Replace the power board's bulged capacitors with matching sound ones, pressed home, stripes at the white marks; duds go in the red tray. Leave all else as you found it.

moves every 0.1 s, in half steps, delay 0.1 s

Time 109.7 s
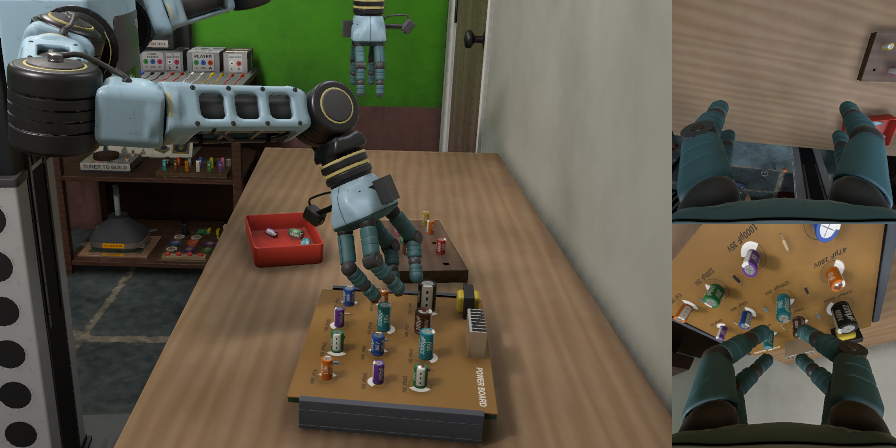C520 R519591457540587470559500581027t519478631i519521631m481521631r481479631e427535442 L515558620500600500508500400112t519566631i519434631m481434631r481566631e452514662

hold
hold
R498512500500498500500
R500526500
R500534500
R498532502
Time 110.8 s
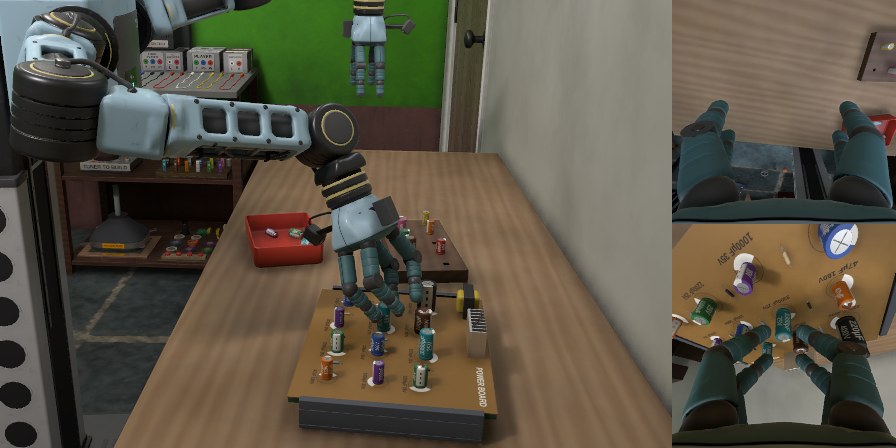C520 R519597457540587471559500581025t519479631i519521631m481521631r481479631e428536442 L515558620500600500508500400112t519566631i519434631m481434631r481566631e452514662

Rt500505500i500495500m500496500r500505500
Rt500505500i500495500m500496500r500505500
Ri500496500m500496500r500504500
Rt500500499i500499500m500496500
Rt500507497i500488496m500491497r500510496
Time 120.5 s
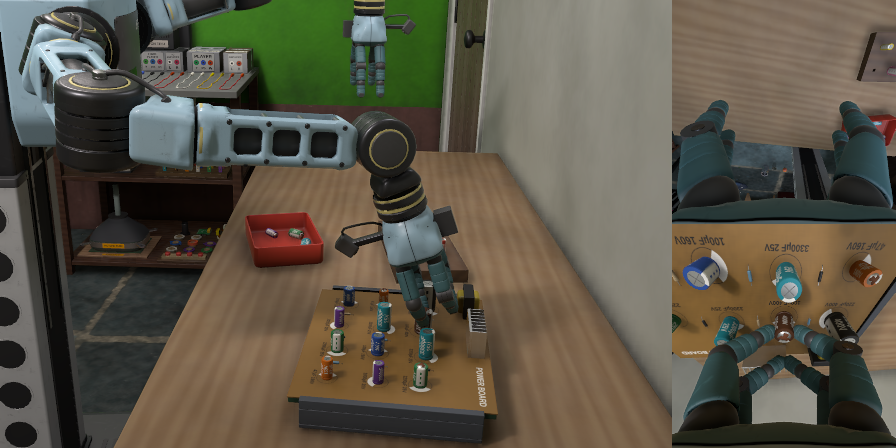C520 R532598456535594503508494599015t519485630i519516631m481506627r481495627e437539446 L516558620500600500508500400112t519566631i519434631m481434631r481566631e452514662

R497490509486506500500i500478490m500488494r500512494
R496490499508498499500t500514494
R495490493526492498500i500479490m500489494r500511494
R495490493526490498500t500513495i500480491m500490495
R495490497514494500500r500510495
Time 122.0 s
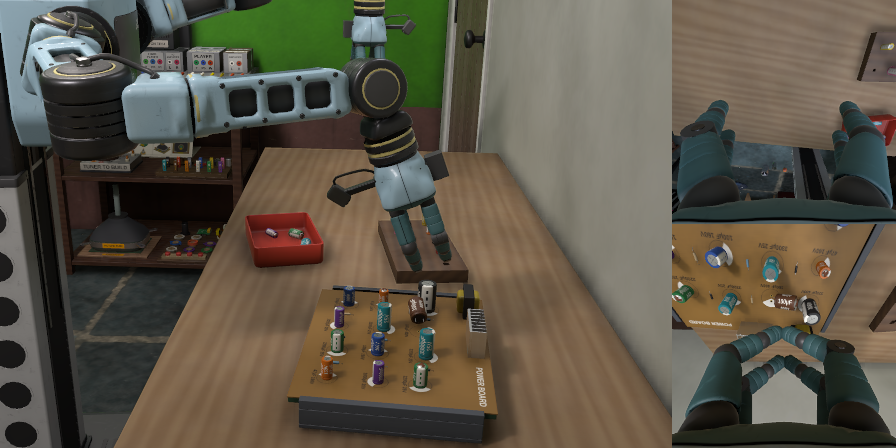C520 R529583464537593502495500600000t519492628i519504626m481506627r481494628e434536445 L516558620500600500508500400112t519566631i519434631m481434631r481566631e452514662

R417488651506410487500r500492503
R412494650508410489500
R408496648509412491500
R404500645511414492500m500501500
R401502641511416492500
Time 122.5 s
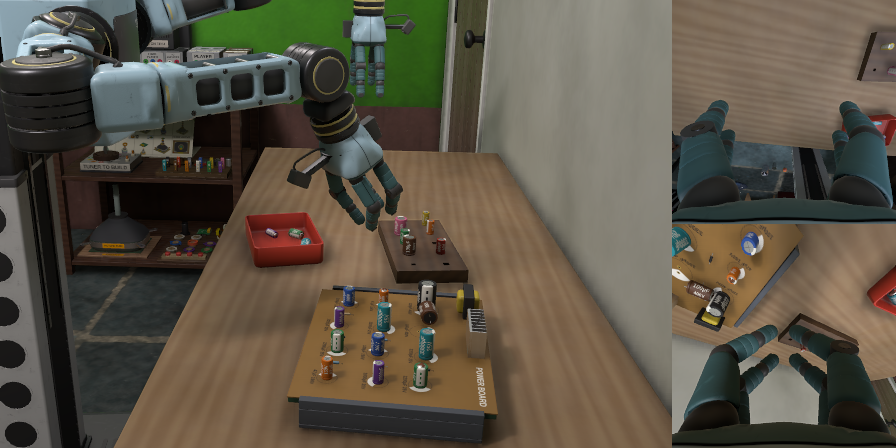C520 R512580495536589528438501578011t519486631i519513631m481513631r481486631e426534441 L515558620500600500508500400112t519566631i519434631m481434631r481566631e452514662

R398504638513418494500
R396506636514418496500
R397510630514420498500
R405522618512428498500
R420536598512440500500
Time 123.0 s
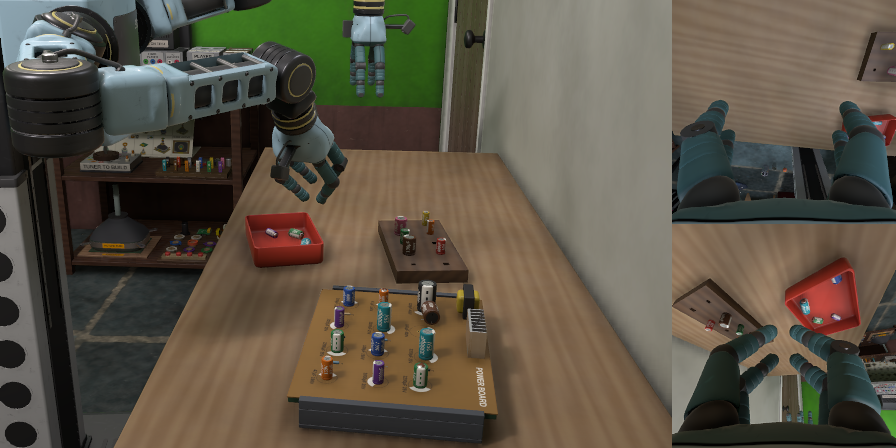C520 R493580521519585549407501536012t519486631i519514631m481514631r481486631e428536442 L515558620500600500508500400112t519566631i519434631m481434631r481566631e452514662

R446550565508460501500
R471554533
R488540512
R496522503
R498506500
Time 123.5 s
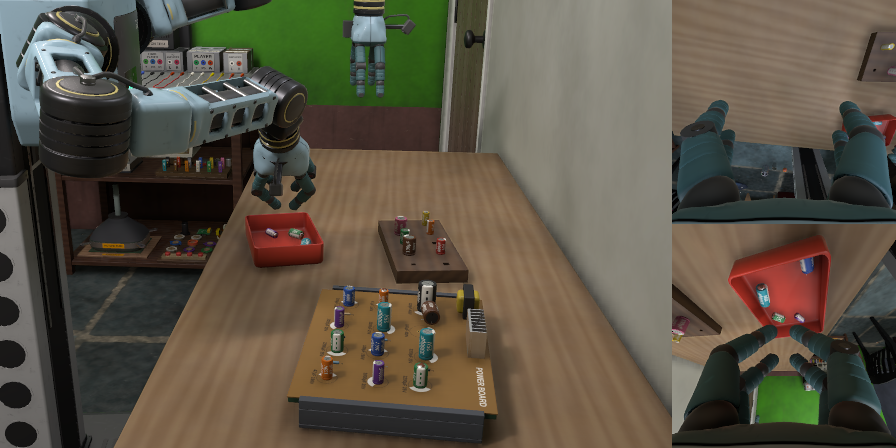C520 R481589537502582557400500503012t519486631i519514631m481514631r481486631e433541445 L515558620500600500508500400112t519566631i519434631m481434631r481566631e452514662

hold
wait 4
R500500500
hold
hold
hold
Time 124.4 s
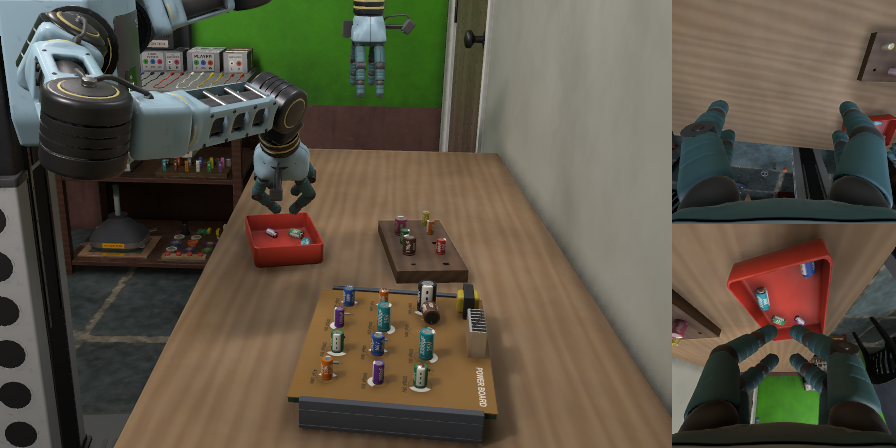C520 R481591537502582557400500503012t519486631i519514631m481514631r481486631e433541445 L515558620500600500508500400112t519566631i519434631m481434631r481566631e452514662

R508488489498508500500
R524478470498518500500t500494500i500507500m500507500r500493500
R555474437494536501500t500492500i500509500m500508500r500492500
R581480408492554501500
R599488387488568502500m500504500r500496500
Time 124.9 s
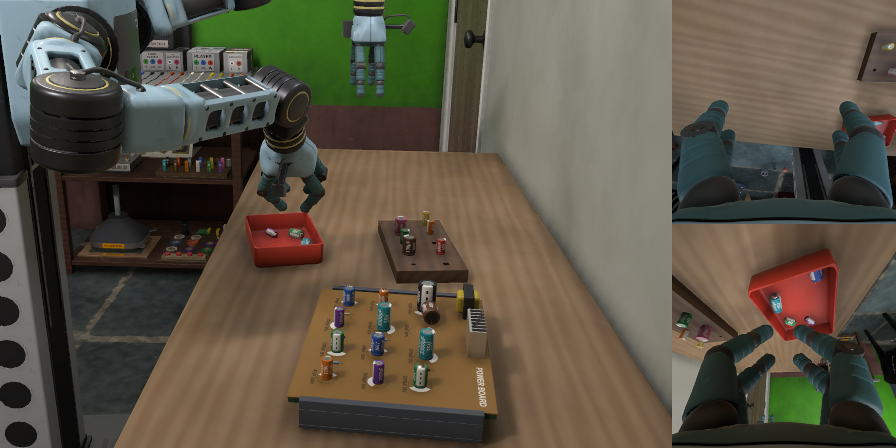C520 R486588531508583555401500516023t519480631i519519631m481520631r481481631e431540444 L515558620500600500508500400112t519566631i519434631m481434631r481566631e452514662

R608492377488574504500
R609492371488578504500
R606494366489580506500
R599496361489584508500
R594498355489588510500e519494505
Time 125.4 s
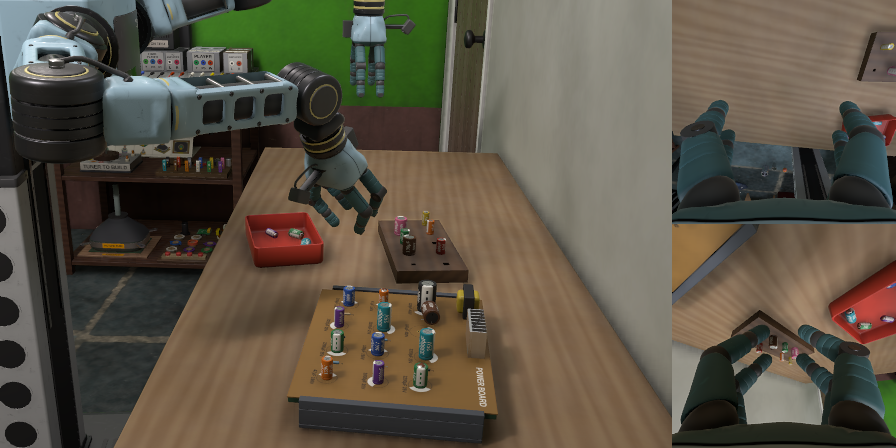C520 R509586504530587538423499564028t519478631i519522631m481522631r481478631e428537442 L515558620500600500508500400112t519566631i519434631m481434631r481566631e452514662

R585502349490592512500e524498508
R579506346490596512500
R568510341492596513500
R561512349494594513500
R545516375496576511500
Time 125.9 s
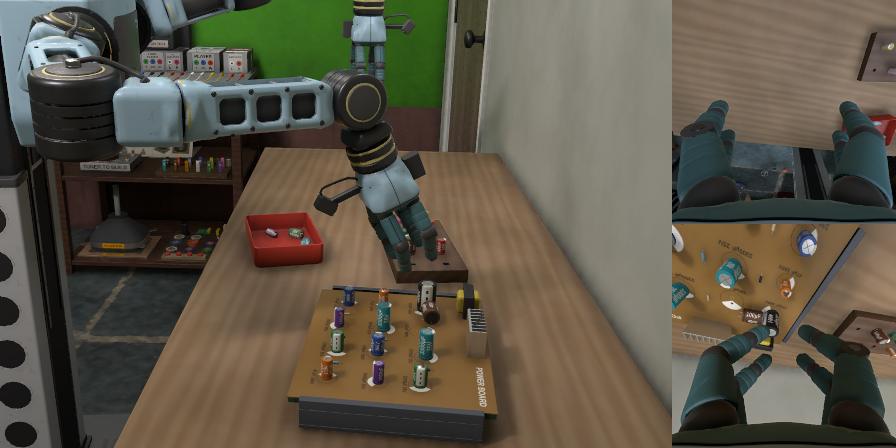C520 R526588475538592512472499596028t519478631i519522631m481522631r481478631e432537444 L515558620500600500508500400112t519566631i519434631m481434631r481566631e452514662

R529522412497554509500
R515518453497530505500
R505510481
hold
hold
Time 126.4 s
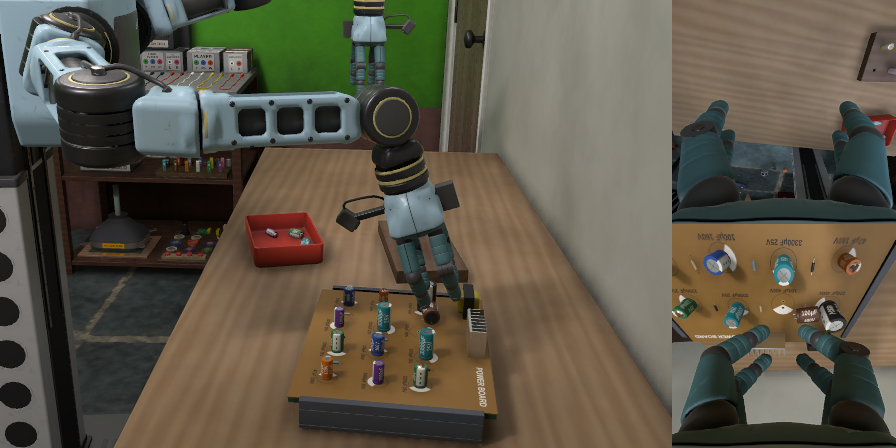C520 R532591456534594497510499600028t519478631i519522631m481522631r481478631e437539446 L515558620500600500508500400112t519566631i519434631m481434631r481566631e452514662

hold
hold
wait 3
R501496504497480509500
R503494506495456517500
R507490509488428526500
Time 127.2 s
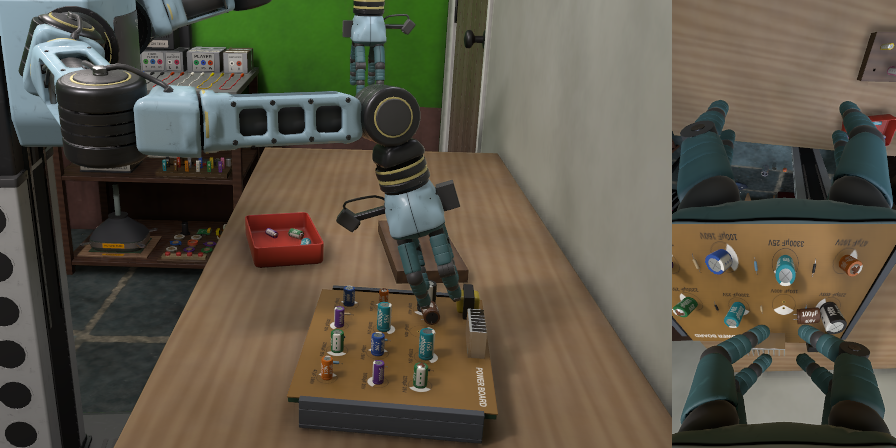C520 R532591457532595498505501600028t519478631i519522631m481522631r481478631e438539447 L515558620500600500508500400112t519566631i519434631m481434631r481566631e452514662

R508490511481410531500
R504492514473400533500
R501494516468394529500
R496494515463394524500
R494496513460392518500
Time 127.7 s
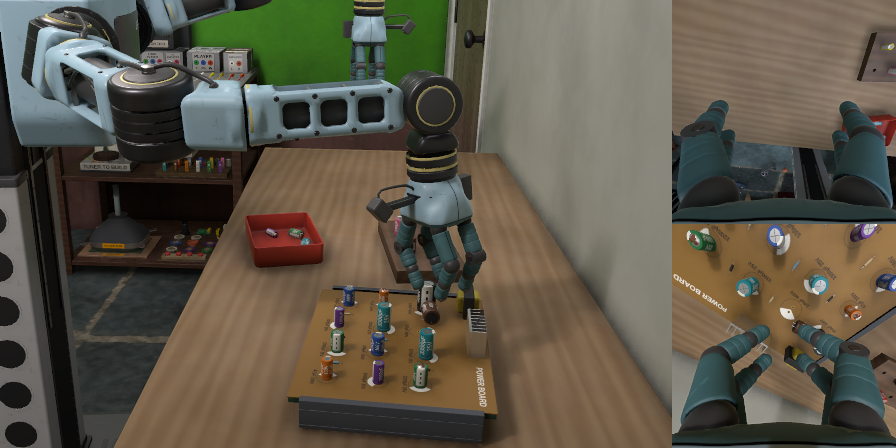C520 R533590459512599497441510580028t519478631i519522631m481522631r481478631e449539454 L516558620500600500508500400112t519566631i519434631m481434631r481566631e452514662

R489500510456392513500
R487504508457394507500
R486504504462406502500
R486504504469422499500
R490502502481450497500
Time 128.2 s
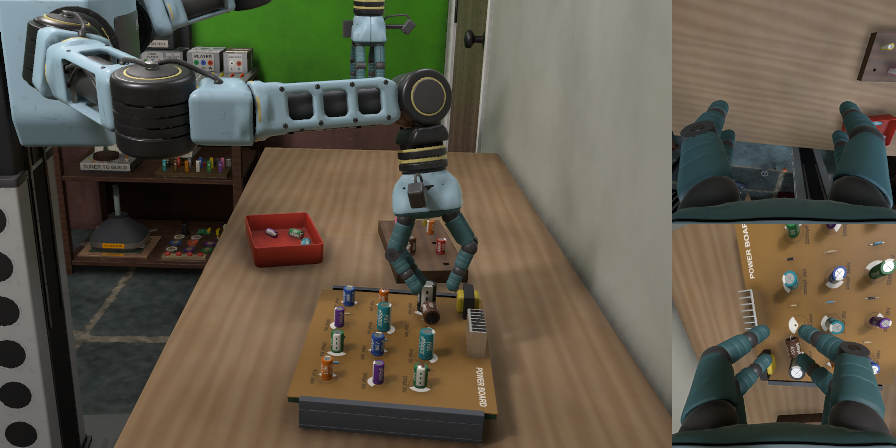C520 R532591460515596476403519514028t519478631i519522631m481522631r481478631e450538454 L515558620500600500508500400112t519566631i519434631m481434631r481566631e452514662

hold
hold
hold
R498498502500500500500
hold
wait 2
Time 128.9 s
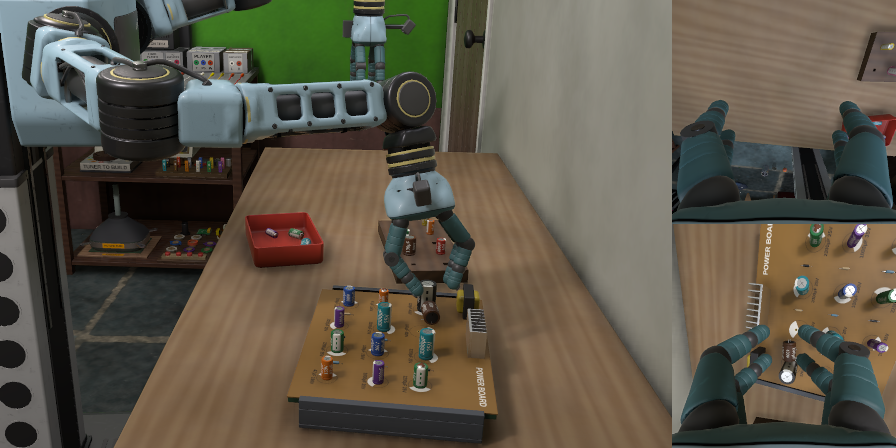C520 R531591460520594473402520497028t519478631i519522631m481522631r481478631e446538452 L515558620500600500508500400112t519566631i519434631m481434631r481566631e452514662

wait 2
R498514500
R498530500
R498542500
R498542500
R498536500
R498530500e507502505
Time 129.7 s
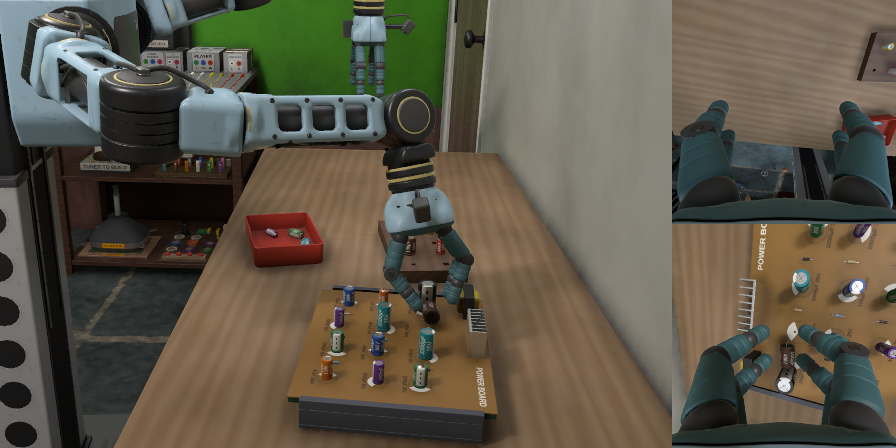C520 R531597460520594473402520497028t519478631i519522631m481522631r481478631e447540452 L515558620500600500508500400112t519566631i519434631m481434631r481566631e452514662

R498518500
hold
hold
Rt500504500i500495500m500495500r500505500
hold
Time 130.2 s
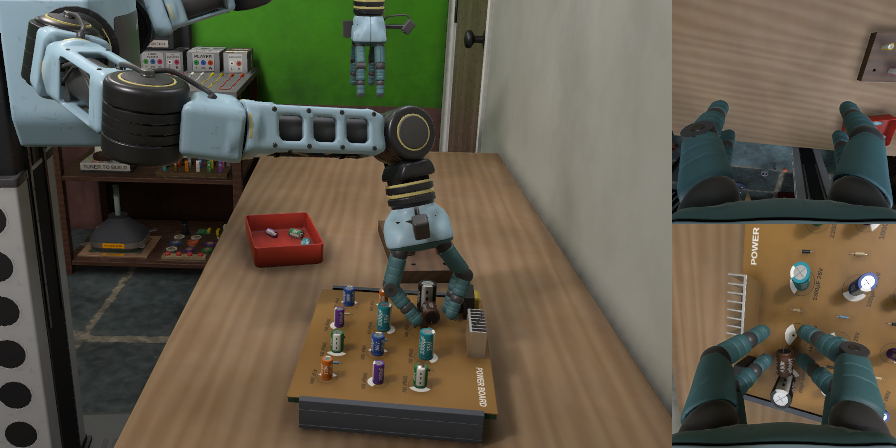C520 R531601460520594473402520497028t519478631i519522631m481522631r481478631e447540453 L515558620500600500508500400112t519566631i519434631m481434631r481566631e452514662

Rt500504500m500495500r500505500
Rt500504500i500495500m500495500r500505500
Rt500504500i500495500m500495500r500505500
Rt500504500m500495500r500501500
Rt500504500i500495500m500500499
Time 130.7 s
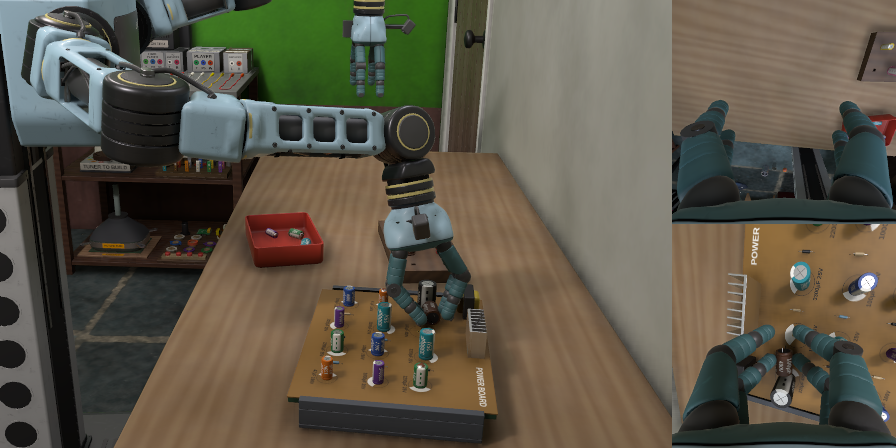C520 R531601460520594473402520497016t519484631i519516631m481516631r481483632e447540453 L515558620500600500508500400112t519566631i519434631m481434631r481566631e452514662

Rt500504500i500495500m500500499r500500499
Rt500504500
Rt500504500i500495500
Rt500504500i500495500
Rt500504500i500495500
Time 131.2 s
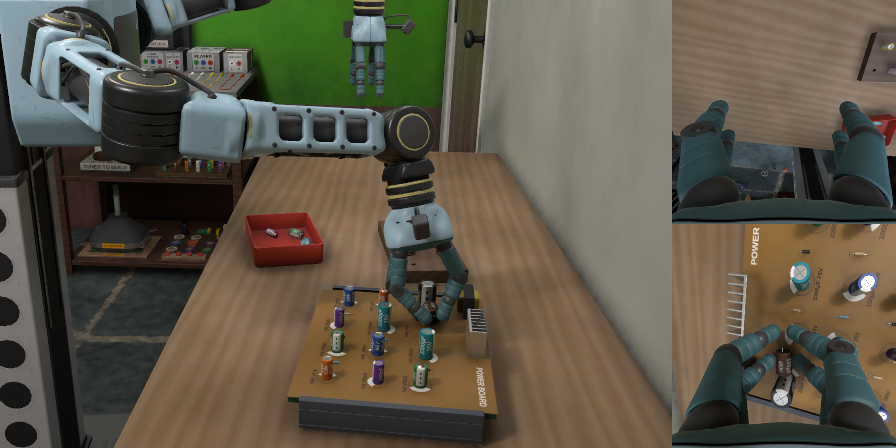C520 R531601460520594473402520497004t519490631i519510631m481517631r481483631e447540453 L515558620500600500508500400112t519566631i519434631m481434631r481566631e452514662

Rt500504500i500496500
Rt500501500i500499500
Rt500502498i500495497m500494498r500506498
Rt500502498i500495497m500495498r500505498
Rt500505498i500491496m500491497r500509497
Rt500502500i500497499m500496499r500504499
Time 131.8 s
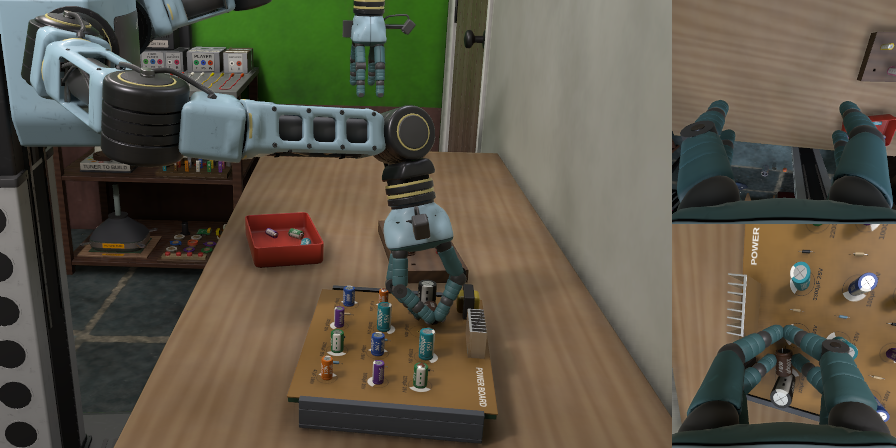C520 R531601460520594473402520497000t519493630i519505630m481516631r481484631e447540453 L515558620500600500508500400112t519566631i519434631m481434631r481566631e452514662

Rm500496499r500504499
hold
Ri500496498
hold
hold
hold
hold
hold
hold
hold
hold
hold
hold
hold
hold
hold
hold
hold
hold
hold
hold
hold
hold
hold
Rt500501499i500497499
hold
hold
Rt500502499i500496498
hold
hold
hold
hold
hold
hold
hold
Ri500497499
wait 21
R498478500
R498460500
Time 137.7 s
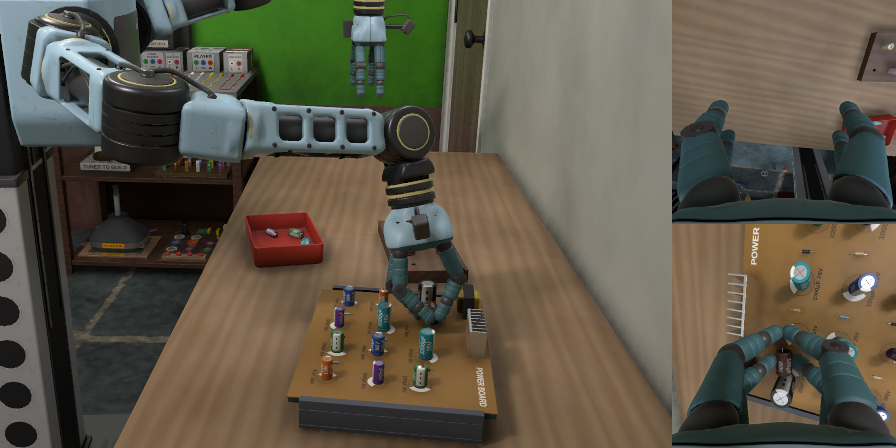C520 R531601460520594473402520497000t519492630i519506631m481516631r481484631e447540453 L515558620500600500508500400112t519566631i519434631m481434631r481566631e452514662

R498442498
R496444499
R498458498
R498478500
hold
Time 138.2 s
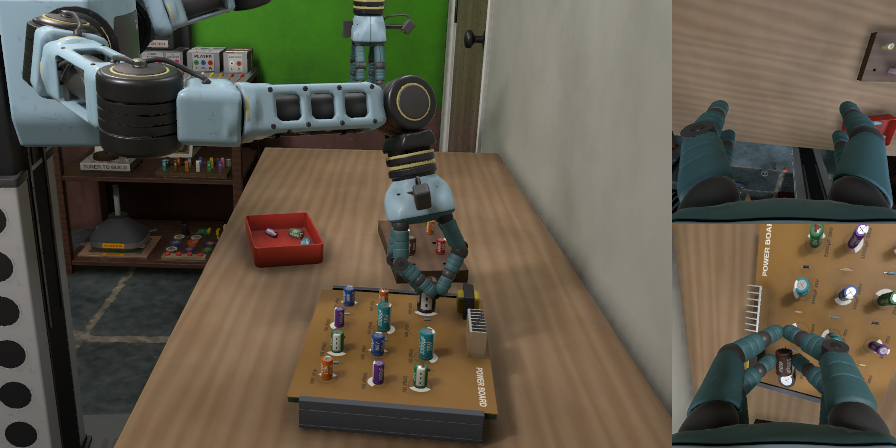C520 R531591459520594473402520497000t519492630i519506631m481516631r481484631e446537452 L515558620500600500508500400112t519566631i519434631m481434631r481566631e452514662

hold
R498498500498500500500
hold
hold
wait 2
R495476507
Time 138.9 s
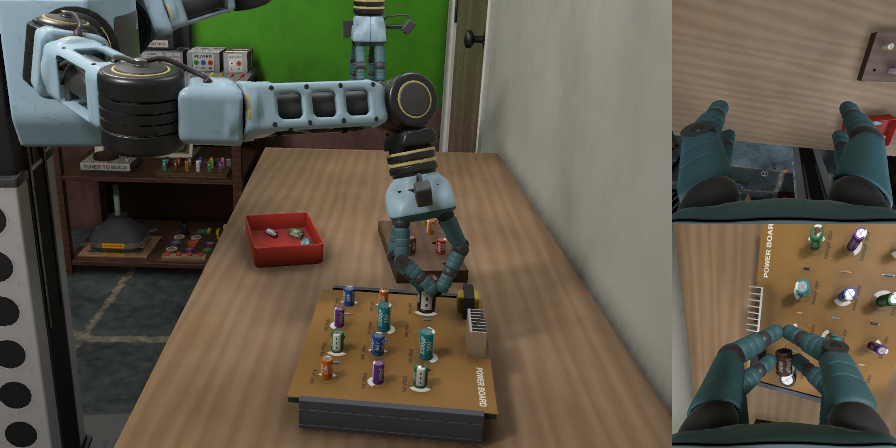C520 R531591459520594472402520497000t519492630i519506631m481516631r481484631e447537452 L515558620500600500508500400112t519566631i519434631m481434631r481566631e452514662

R488456516
R467452550
R441464586
R424478617
R414486631
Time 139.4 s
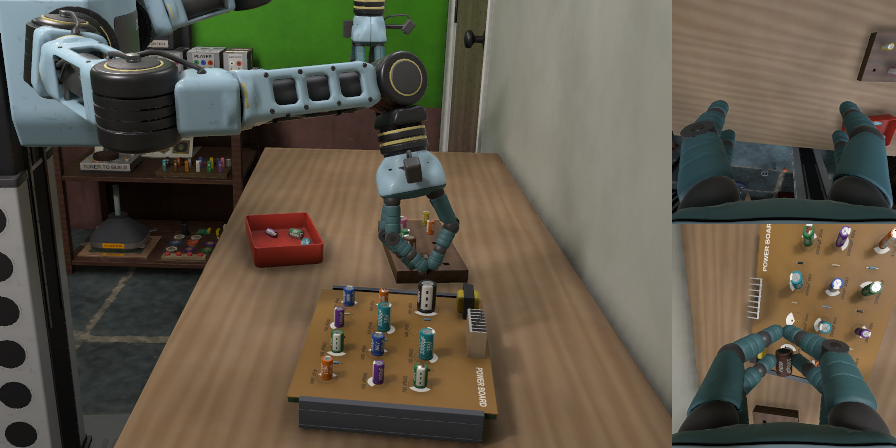C520 R527585465520594472402520497000t519492630i519506631m481516631r481484631e445536451 L515558620500600500508500400112t519566631i519434631m481434631r481566631e452514662

R412490635
R410494636
R410496636
R410498636e542504532
R411500638
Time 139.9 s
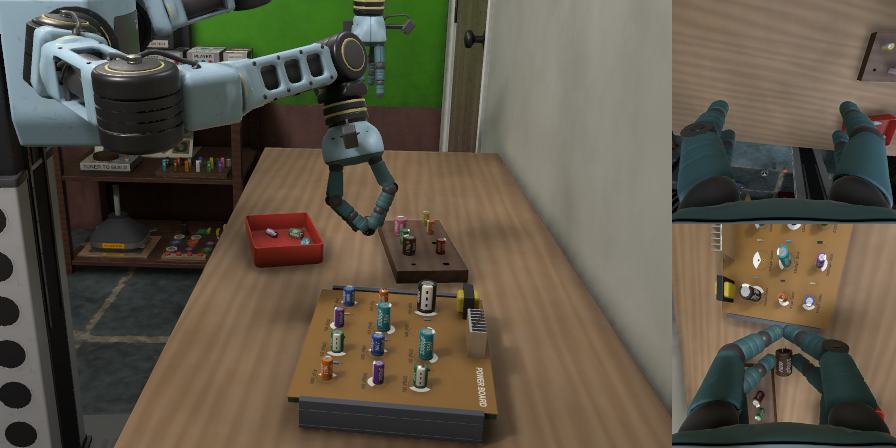C520 R510583493521594472402521497000t519492630i519506631m481516631r481484631e447536452 L515558620500600500508500400112t519566631i519434631m481434631r481566631e452514662

R411502638e561500555
R411506638e570482570
R411508638502500502500e573456579
R410510636e574436596 Le502500498
R413514629e568436609
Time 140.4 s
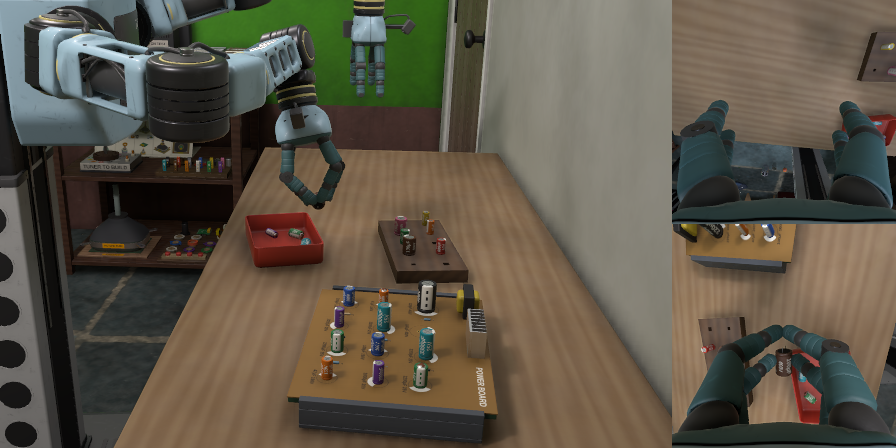C520 R492583521521594472402521497000t519492630i519506631m481516631r481484631e459534463 L515558620500600500508500400112t519566631i519434631m481434631r481566631e452514662

R428532607
R444550580
R467562546
R483560521
R493542505
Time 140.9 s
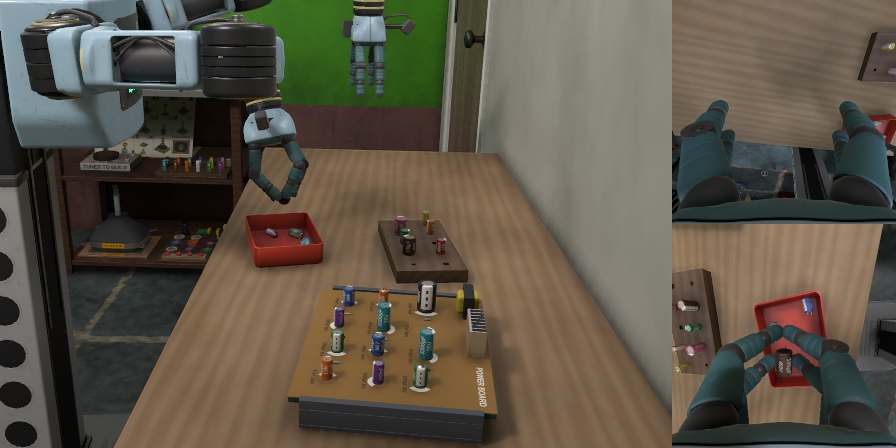C520 R478591542521594472402521497000t519492630i519506631m481516631r481484631e470529482 L515558620500600500508500400112t519566631i519434631m481434631r481566631e452514662

hold
hold
hold
hold
hold
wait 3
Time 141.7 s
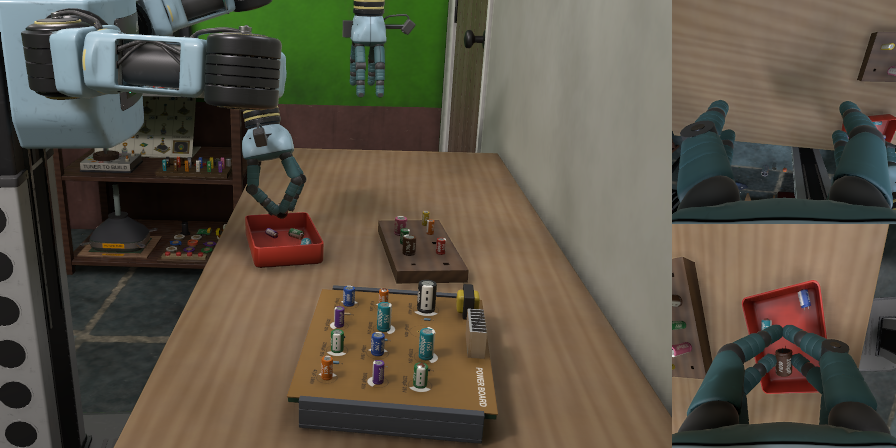C520 R478596543520594473402520497000t519492630i519506631m481516631r481484631e470532483 L515558620500600500508500400112t519566631i519434631m481434631r481566631e452514662

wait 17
R500518498
R499536496
R499554496
R499558496
R498552498
R498538498
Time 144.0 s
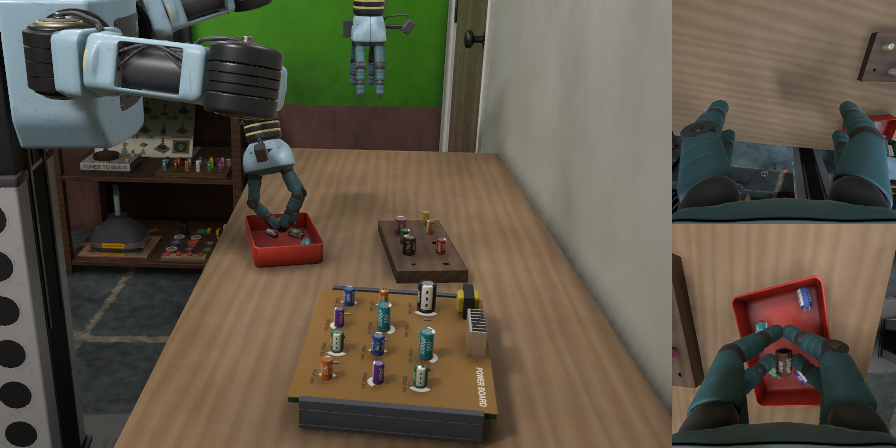C520 R478604542520594472402520497000t519492630i519506631m481516631r481484631e471535483 L515558620500600500508500400112t519566631i519434631m481434631r481566631e452514662

R498522500t500498500i500501499m500498499r500502499
Rt500491500i500510500m500503500r500498500
Rt500487500i500515500m500506500r500495500
Rt500488501i500514501
Rr500496500
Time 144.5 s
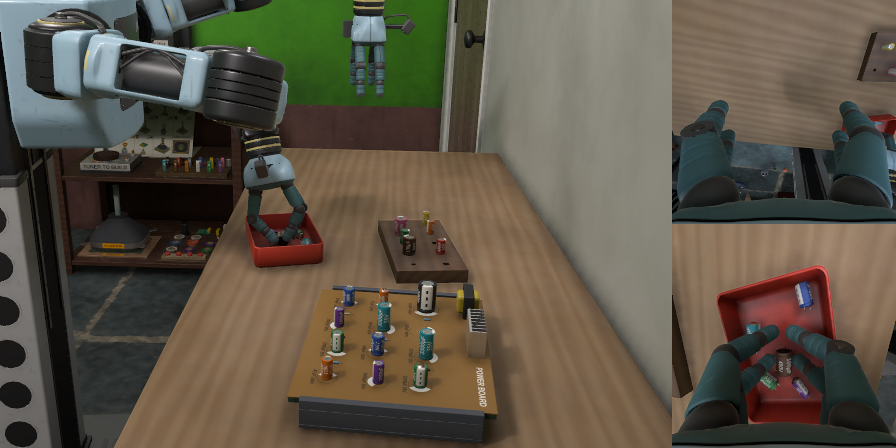C520 R478609542520594472402520497011t519485630i519512631m481518631r481482631e471538484 L515558620500600500508500400112t519566631i519434631m481434631r481566631e452514662

hold
Ri500502500
hold
hold
R498476498
R504450497502498502500
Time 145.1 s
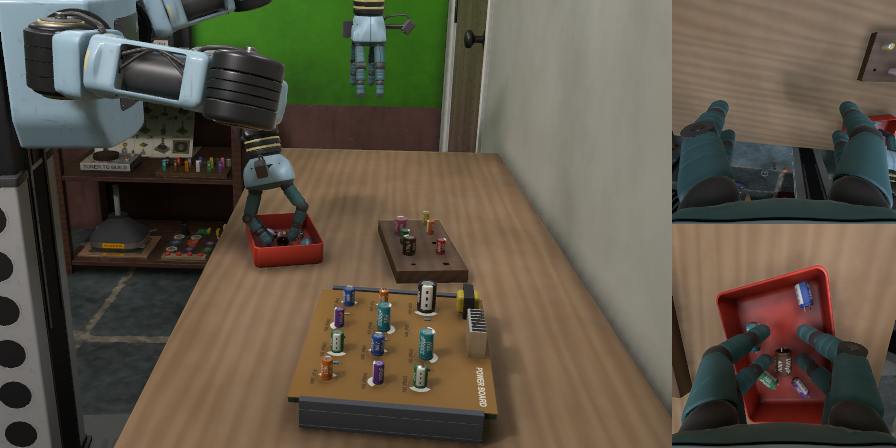C520 R478609542520594473402520497027t519478631i519521631m481522631r481478631e471538484 L515558620500600500508500400112t519566631i519434631m481434631r481566631e452514662

R529430493513490504500
R562428484528480510500i500501500m500501500
R601440476545466517500
R630456467558456523500
R652472460563448528500
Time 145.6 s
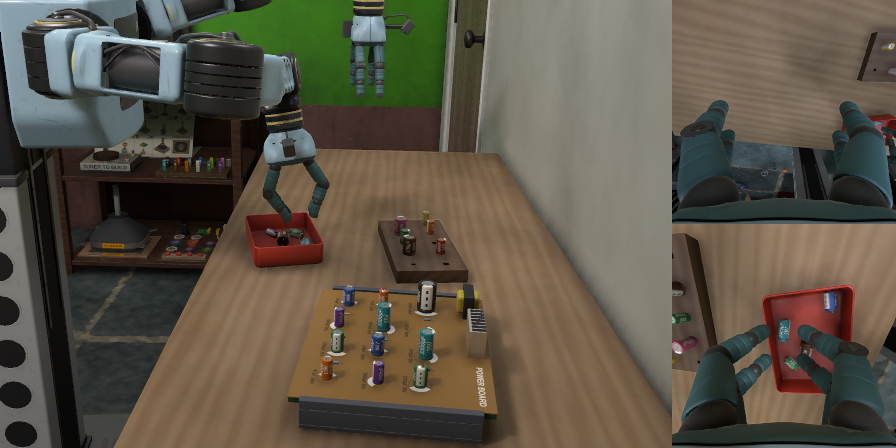C520 R489596541515598491402514487028t519478631i519522631m481522631r481478631e466533473 L515558620500600500508500400112t519566631i519434631m481434631r481566631e452514662

R659484456564446532500
R652494460558448533500
R638502466552452532500
R615510472543458530500
R588518480532468523500
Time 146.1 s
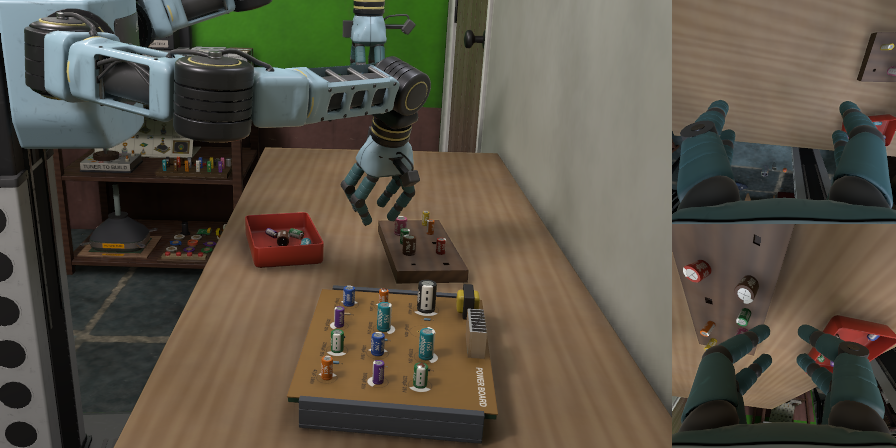C520 R520594533485593533411502455028t519478631i519522631m481522631r481478631e463537469 L516558620500600500508500400112t519566631i519434631m481434631r481566631e452514662

R555520489521478517500
R526514496
hold
R498502500500498500500
hold
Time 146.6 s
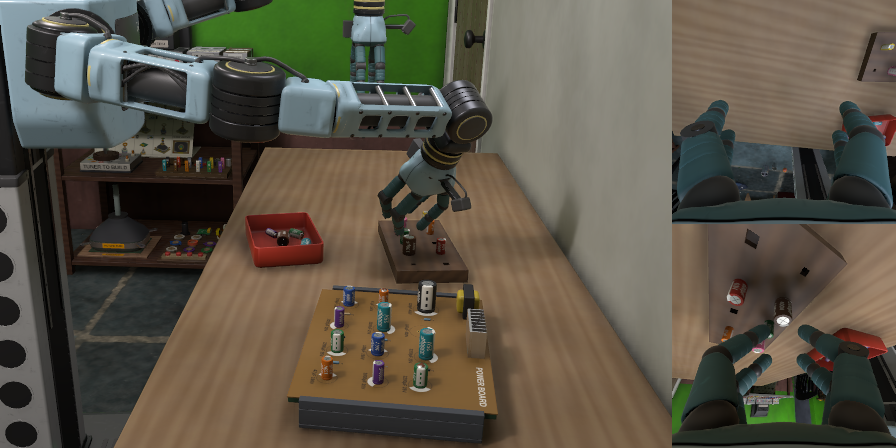C520 R529596531472587541417500444028t519478631i519522631m481522631r481478631e471541486 L515558620500600500508500400112t519566631i519434631m481434631r481566631e452514662

hold
hold
R496500501
hold
hold
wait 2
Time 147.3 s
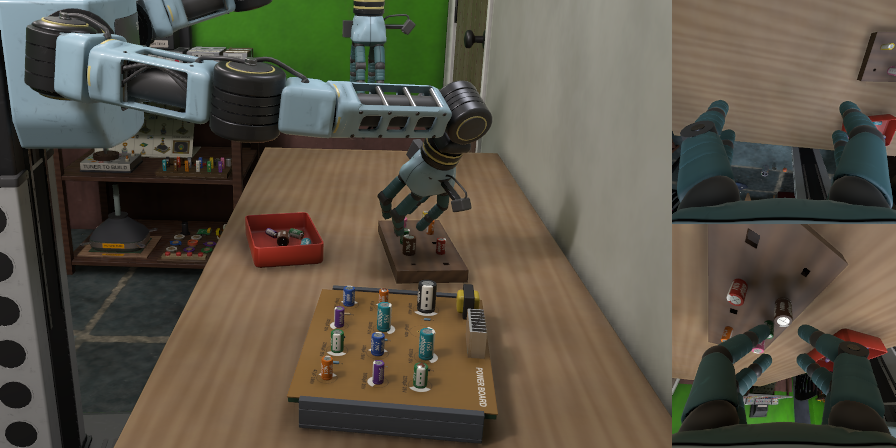C520 R529596531472587541417500444028t519478631i519522631m481522631r481478631e471541487 L515558620500600500508500400112t519566631i519434631m481434631r481566631e452514662

hold
hold
hold
R496498499
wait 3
R496508501
R496518501
R496526501
R498526500
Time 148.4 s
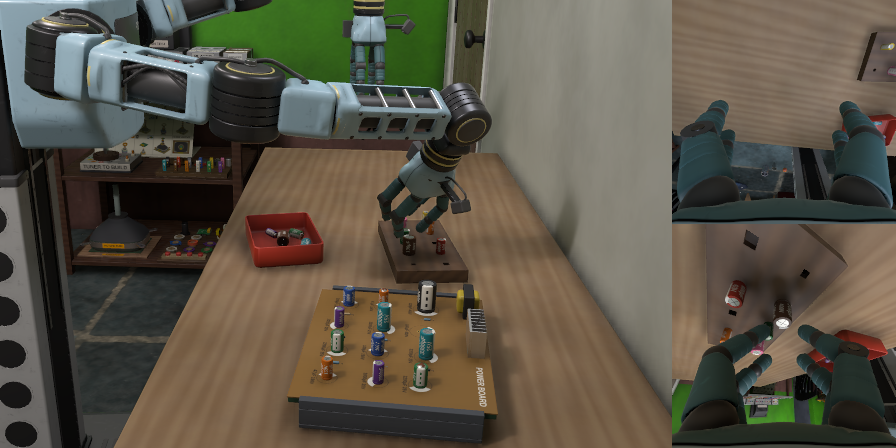C520 R529598531472587541417500444028t519478631i519522631m481522631r481478631e471542487 L515558620500600500508500400112t519566631i519434631m481434631r481566631e452514662

R498518500
hold
hold
Rt500506500i500495500m500496500r500504500
hold
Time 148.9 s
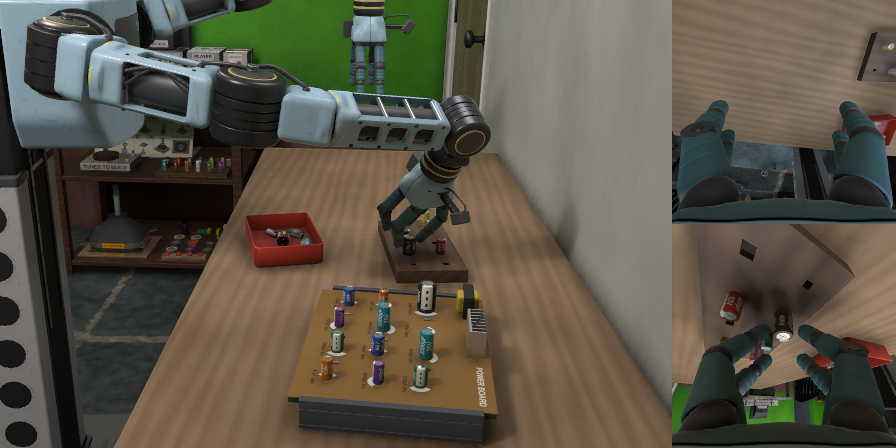C520 R529601531472587541417500444028t519478631i519522631m481522631r481478631e471543488 L515558620500600500508500400112t519566631i519434631m481434631r481566631e452514662

Rt500506500i500495500m500496500r500504500
Rt500504500i500495500m500496501r500504501
Rt500501500i500499500m500496501r500504501
Rt500502499i500498499m500499500r500501500
Rt500515494i500479491m500481492r500518492
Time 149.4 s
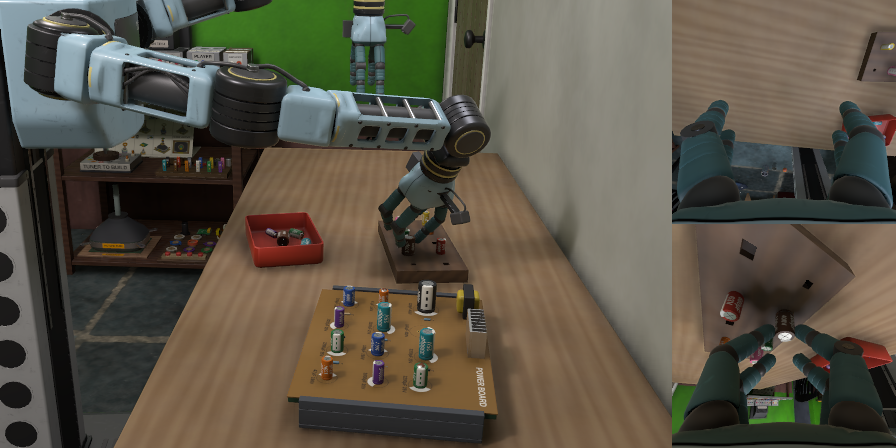C520 R529601531472587541417500444018t519484632i519518632m481517631r481483631e471543488 L515558620500600500508500400112t519566631i519434631m481434631r481566631e452514662

Rt500525487i500464479m500468480r500532480
hold
Rt500520490i500469483m500483490r500517490
Rt499517493i500472487m500487494r500513494
Rt499515494i500474488m500489495r500511495
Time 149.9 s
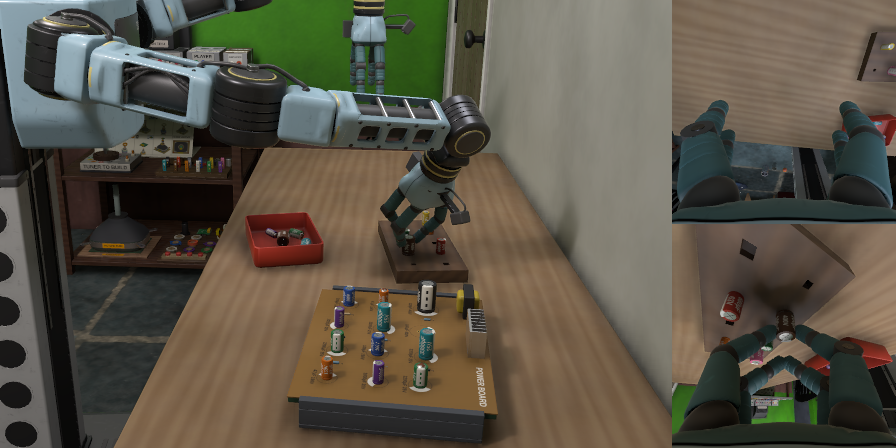C520 R529601531472587541417500444014t519487630i519517631m481505626r481495626e471543488 L515558620500600500508500400112t519566631i519434631m481434631r481566631e452514662

Rt500514494i500475489m500490495r500510495
Rt500513495i500477490m500492496r500508496
Rt500512496i500479492m500494497r500506497
R496488499t500511497i500481493m500495498r500505498
R496470499t500510496i500482493m500496498r500504498
